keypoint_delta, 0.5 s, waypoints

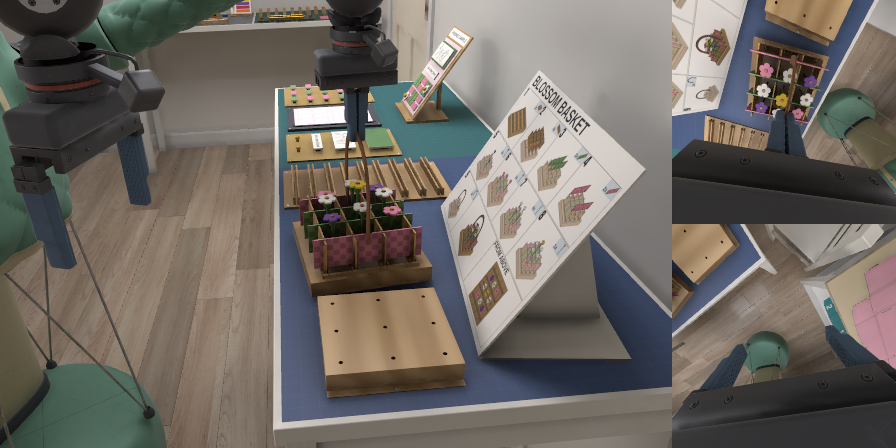R -224 250 469, 0 100 0, -26 0 -97, 110. L 22 295 814, 0 100 1, -98 0 -20, 2. Camera 516, -1 48 87, 100 3 0

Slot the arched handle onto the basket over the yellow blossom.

R500500500500500500500500500 L500510501504500499496500497
